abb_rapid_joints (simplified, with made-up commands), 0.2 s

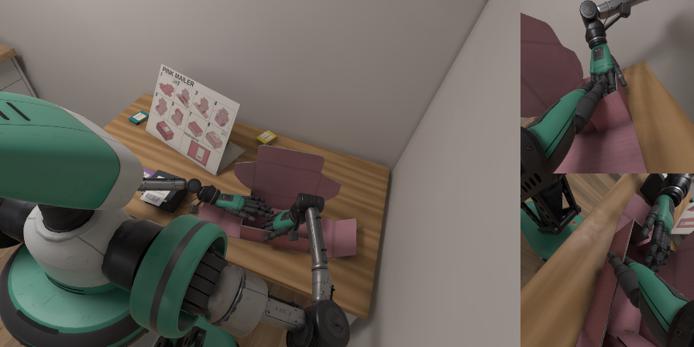R joints 13 57 -21 103 70 -82 -66, 384 -324 27, 2 -35 -94, 6 93 -35, 29, tips 55 105 74, 27 144 97, 5 154 101, -17 145 97, -40 123 85. L joints 41 19 -73 82 94 -28 -40, 386 -162 17, -11 -49 -86, -34 84 -43, 29, tips 55 -104 75, 27 -143 97, 4 -153 102, -17 -145 97, -41 -127 78. Torso joints 356. Base. Camera -160 -376 937, 64 20 -74, 37 -93 6
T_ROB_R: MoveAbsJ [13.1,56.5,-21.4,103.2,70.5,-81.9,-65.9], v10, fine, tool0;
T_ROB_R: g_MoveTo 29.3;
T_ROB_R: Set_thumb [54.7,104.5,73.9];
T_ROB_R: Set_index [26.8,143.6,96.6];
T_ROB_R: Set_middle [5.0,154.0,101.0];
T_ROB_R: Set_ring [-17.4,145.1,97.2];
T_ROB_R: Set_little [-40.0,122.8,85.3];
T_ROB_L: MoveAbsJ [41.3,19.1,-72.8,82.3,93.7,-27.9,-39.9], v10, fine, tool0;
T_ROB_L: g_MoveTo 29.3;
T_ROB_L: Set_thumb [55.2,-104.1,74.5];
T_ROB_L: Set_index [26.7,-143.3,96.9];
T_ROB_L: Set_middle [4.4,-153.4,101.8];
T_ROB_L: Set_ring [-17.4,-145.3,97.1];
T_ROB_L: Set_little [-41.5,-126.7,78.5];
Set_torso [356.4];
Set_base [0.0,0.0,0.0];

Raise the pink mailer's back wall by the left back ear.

T_ROB_R: MoveAbsJ [16.2,55.0,-25.4,101.7,66.0,-85.4,-64.2], v80, fine, tool0;
T_ROB_R: g_MoveTo 14.3;
T_ROB_R: Set_thumb [45.4,107.3,73.9];
T_ROB_R: Set_index [26.8,143.5,96.8];
T_ROB_R: Set_middle [16.7,126.1,122.8];
T_ROB_R: Set_ring [-17.3,144.4,97.6];
T_ROB_R: Set_little [-40.0,122.5,85.6];
T_ROB_L: MoveAbsJ [40.4,17.6,-72.9,80.0,92.3,-25.9,-43.7], v80, fine, tool0;
T_ROB_L: Set_thumb [55.4,-104.1,74.2];
T_ROB_L: Set_index [26.9,-143.0,97.1];
T_ROB_L: Set_middle [3.9,-153.0,102.3];
T_ROB_L: Set_ring [-17.3,-144.7,98.0];
T_ROB_L: Set_little [-41.5,-124.6,80.0];
Set_base [0.0,0.1,0.0];
